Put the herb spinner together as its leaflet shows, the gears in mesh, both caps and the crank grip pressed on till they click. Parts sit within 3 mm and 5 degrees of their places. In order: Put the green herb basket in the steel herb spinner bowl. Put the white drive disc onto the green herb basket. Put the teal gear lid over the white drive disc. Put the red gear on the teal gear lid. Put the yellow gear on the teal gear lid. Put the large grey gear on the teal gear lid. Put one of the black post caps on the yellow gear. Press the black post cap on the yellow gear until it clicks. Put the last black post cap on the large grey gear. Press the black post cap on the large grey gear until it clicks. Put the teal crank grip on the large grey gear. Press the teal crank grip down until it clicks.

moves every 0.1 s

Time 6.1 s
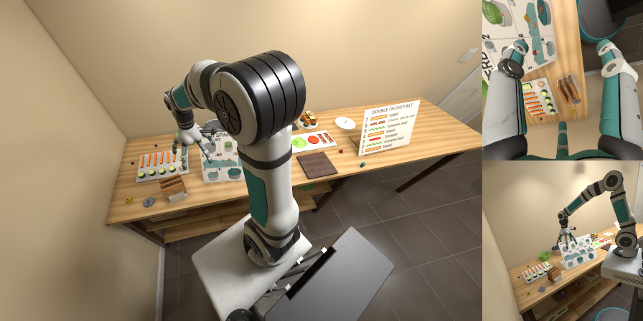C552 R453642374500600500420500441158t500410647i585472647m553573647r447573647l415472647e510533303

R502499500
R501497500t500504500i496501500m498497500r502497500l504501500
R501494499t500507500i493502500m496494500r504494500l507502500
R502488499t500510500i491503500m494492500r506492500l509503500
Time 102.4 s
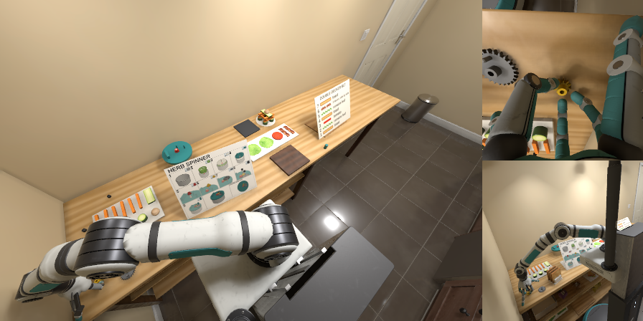C552 R355717260495600507404493527029t500478647i610464632m514518647r487518647l388463629e441595271

R502504500r504496500
R502500500t500505500m497496500r504496500
Rt500505500m496496500r504495500
Rt500505500i502499498m497496500r503495500
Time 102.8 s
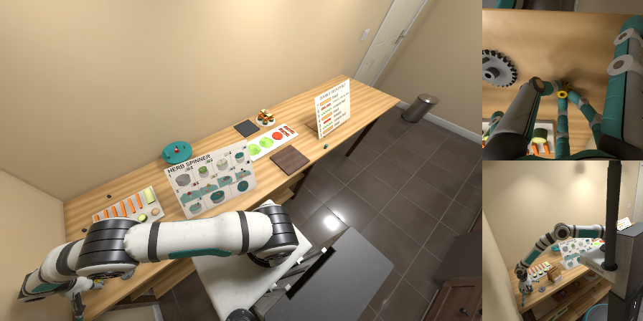C552 R355717260495600507404493527018t500483647i611464631m510514647r491513648l388463629e441596271

Rt500501500m499499500
Rt500504497m498497497r502497497l501500501
Rt500506496i499500501m496495496r504495496l504501504
Ri497501502l506502505
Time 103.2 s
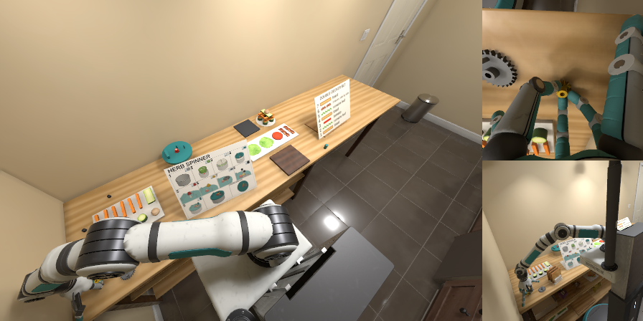C552 R355717260495600507404493527016t500483647i610464632m510514647r492512647l389464631e441596270

Rt500507496i496501504r503495497l506502505
Rt500508496i495502504m496494497l506502505
Rt500509495i494502505m495493496r504494496l506502505
R501499500i494502505l506502505
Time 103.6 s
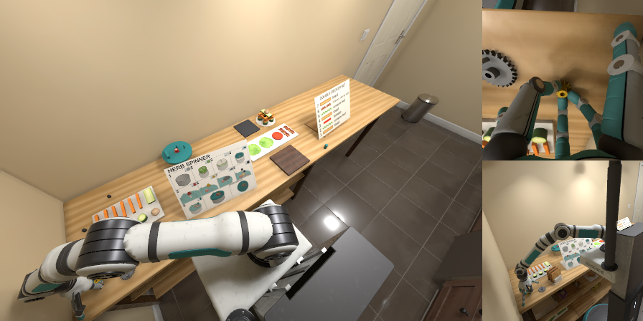C552 R355717260495600507404493527016t500483647i604466637m510514647r492511647l397466637e441596271

R501495500i494502504l506502504
R502490502r504494496l503501502
R504483508
R506477517i495502503l503501502
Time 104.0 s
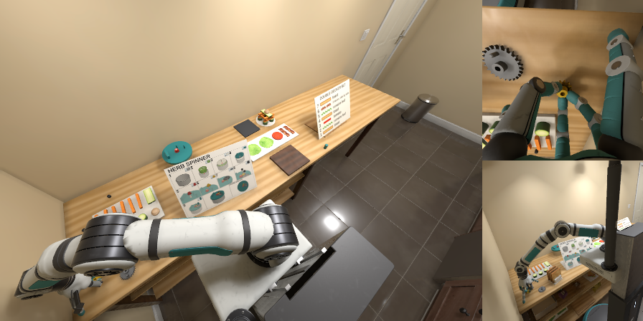C552 R356712263495600507404493527012t500485646i599468640m508512646r492511646l401468640e442592272

R509475529i494502504
R513477540
R516481550500501500500
R517485555
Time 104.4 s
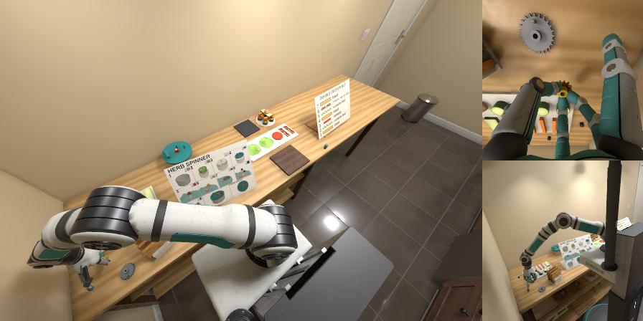C552 R361704282494600507404492527012t500485646i593470644m508512646r493511646l404469642e446580280

R517487557
R517488557500501500500
R518488558
R518488558501501500500
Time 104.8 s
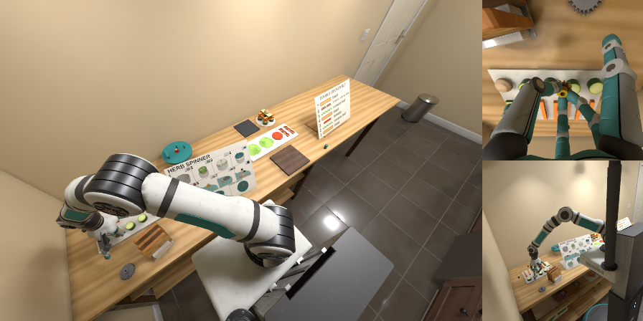C552 R368699308494600506404492528012t500485645i593470644m508512646r493511646l404469642e450573293

R518488557
R518487557501501499500
R518487557
R518488557500501500500
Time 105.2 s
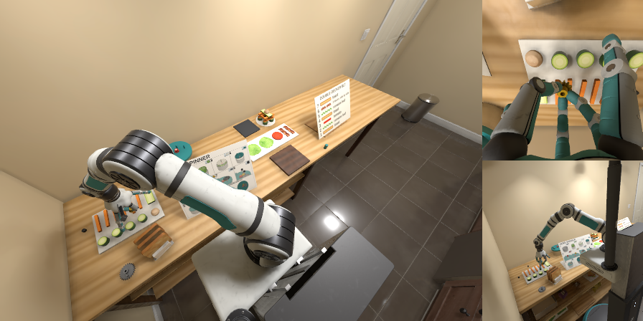C552 R375694333495600507405493529012t500485645i593470644m508512646r493511646l404469642e455568304

R518488558
R517488558501501500500
R517488557501502500500
R518488557
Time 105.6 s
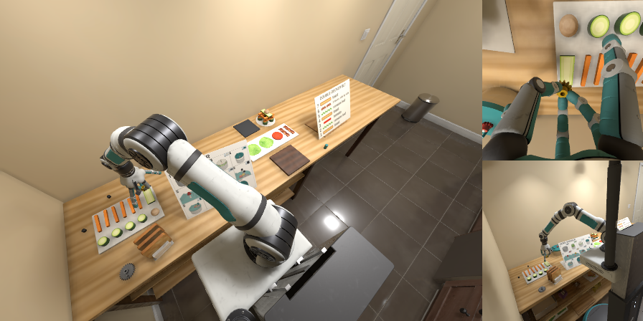C552 R382689359495600507405493531012t500485645i593470644m508511646r493511646l404469642e460568316

R518487557
R518488557500501500500
R518488557
R518488557501501500500
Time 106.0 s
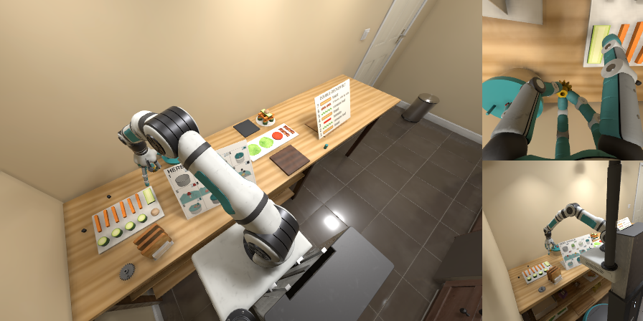C552 R389684385495600507406493532012t500485645i593470644m508511646r493511646l404469642e464571327

R518488557
R518488557501501500500
R517488558
R517489557500501500500
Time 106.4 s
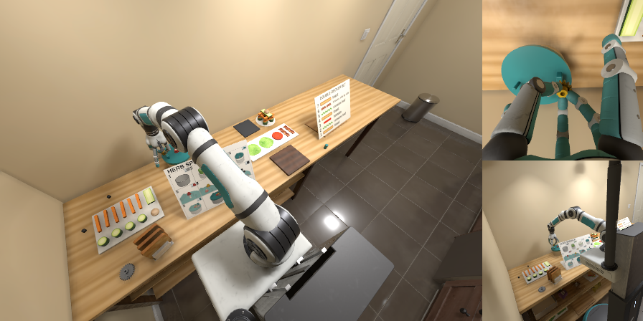C552 R396679411495600507406493533012t500485645i593470644m508511646r493511646l404469642e468578338

R517493553
R516498547501501500500
R512506535
R508511523
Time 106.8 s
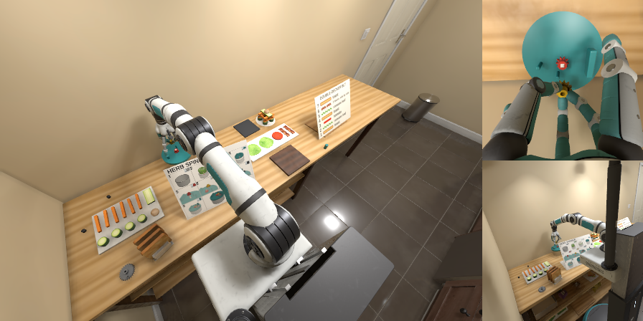C552 R401680429495600507406493535012t500485645i593470644m508511646r493511646l404469642e469594348

R504513511
R503511504t500506497i501500499m496496497r504493496
R502507500
R501503499
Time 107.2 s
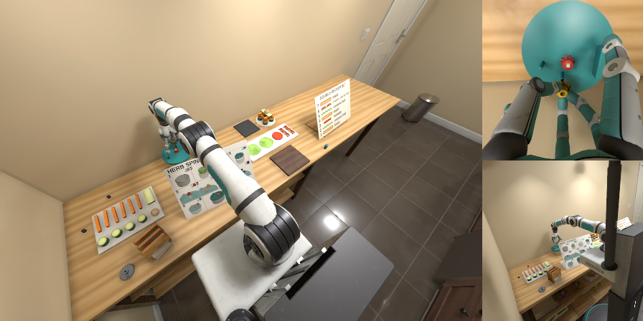C552 R402685431495600508406493535012t500485646i593470644m508512645r492511646l404469642e469600350

R501501499i498500501
hold
hold
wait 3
R502499498
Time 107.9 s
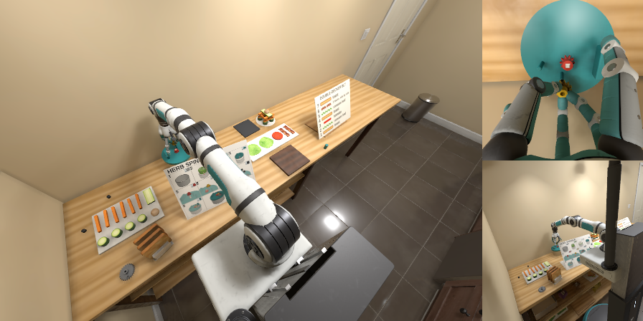C552 R401685431495600508406493535012t500485646i591470645m508511645r492511646l404469642e469600350

hold
hold
hold
hold
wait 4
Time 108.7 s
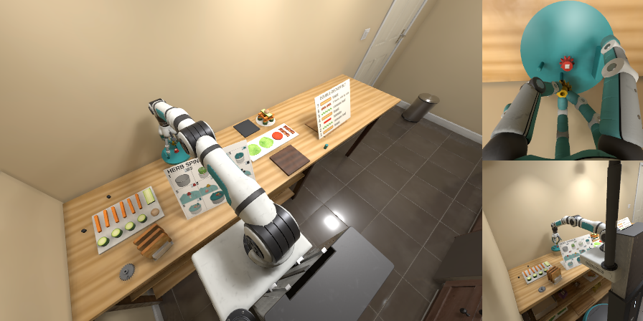C552 R402685431495600508406493535012t500485646i591470645m508511645r492511646l404469642e469599350

R504500497497500497500
R507501495494499495500
R506502496495499496500
R503502498498500499500
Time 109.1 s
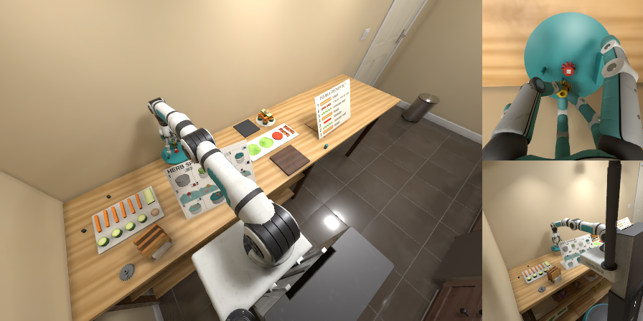C552 R403686430501600501406500534012t500485646i591470645m508511645r492511646l404469642e468608351

R502503498
R502504499
R502507499
R502509499
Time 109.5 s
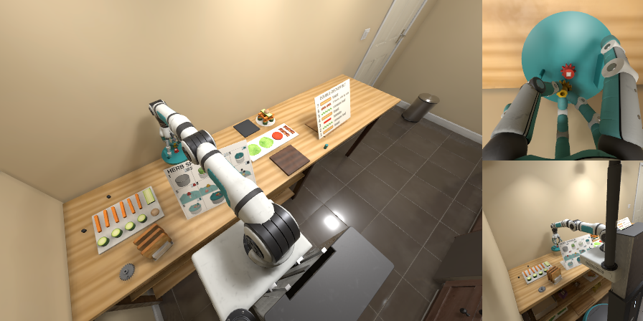C552 R403689430500600501406500534012t500485646i591470645m508511645r492511646l404469642e468611351

R502509499
R502508499
R502506499
R502505499
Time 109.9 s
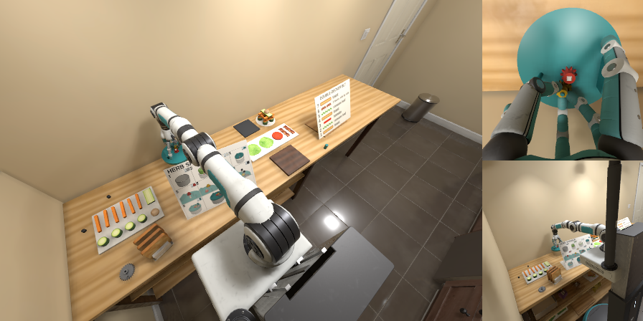C552 R403693430500600501406500534012t500485646i591470645m508511645r493511646l404469642e468613352

R502504499
hold
hold
R503499499
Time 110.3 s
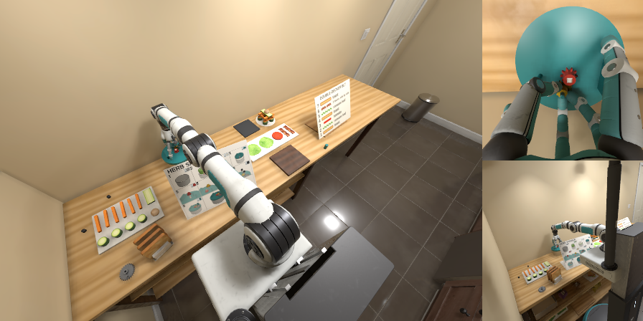C552 R403694430500600501406500534012t500485646i591470645m508511645r493511646l404469642e468615352

hold
hold
hold
Rt500503498m499498499r502497498
Rt500501500m500499500r500499500
